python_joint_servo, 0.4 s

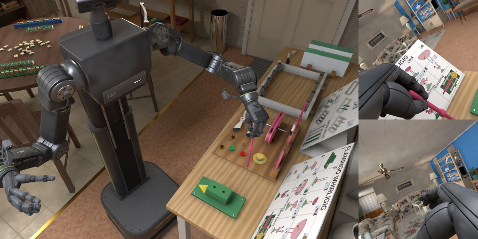R joints -15 14 66 131 -86 67 -156, 345 -409 385, 67 70 -24, 73 -58 35, 81, tips 13 -10 103, 18 89 104, 3 90 105, -11 90 102, -24 88 86. L joints 31 47 -22 112 50 -66 17, 559 224 269, 19 -16 -97, -92 32 -23, 0, tips 13 -35 104, 20 -46 106, 6 -46 105, -8 -35 47, -18 -35 43. Torso joints 827. Base. Camera 868 -386 981, -54 47 -70, 69 73 -4
right.servo_j([-0.257, 0.251, 1.156, 2.291, -1.494, 1.162, -2.715])
right.gripper.move(0.081)
right.move_thumb(0.013, -0.010, 0.103)
right.move_index(0.018, 0.089, 0.104)
right.move_middle(0.003, 0.090, 0.105)
right.move_ring(-0.011, 0.090, 0.102)
right.move_little(-0.024, 0.088, 0.086)
left.servo_j([0.537, 0.817, -0.392, 1.950, 0.881, -1.151, 0.294])
left.gripper.move(0.000)
left.move_thumb(0.013, -0.035, 0.104)
left.move_index(0.020, -0.046, 0.106)
left.move_middle(0.006, -0.046, 0.105)
left.move_ring(-0.008, -0.035, 0.047)
left.move_little(-0.018, -0.035, 0.043)
torso.move(0.827)
base.move(0.000, 0.000, 0.000)

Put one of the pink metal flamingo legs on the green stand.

right.servo_j([-0.257, 0.254, 1.157, 2.291, -1.494, 1.163, -2.712])
left.servo_j([0.714, 0.649, -0.670, 1.976, 0.809, -1.297, 0.365])
left.move_thumb(0.014, -0.043, 0.101)
left.move_index(0.019, -0.041, 0.104)
left.move_middle(0.005, -0.042, 0.103)
left.move_ring(-0.008, -0.034, 0.048)
torso.move(0.826)
